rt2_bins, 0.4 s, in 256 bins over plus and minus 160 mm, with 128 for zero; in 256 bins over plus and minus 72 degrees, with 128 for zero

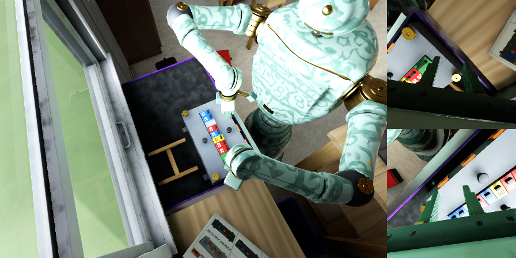R 347 -73 132, -4 7 -100, 71 71 1, 43. L 513 142 158, -2 1 -100, 95 31 -2, 43. Base. Camera 676 194 907, -20 -35 -91, -77 63 -8

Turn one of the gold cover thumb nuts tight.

0 116 82 126 125 124 201 155 157 89 103 128 128 175 154 128 128 128
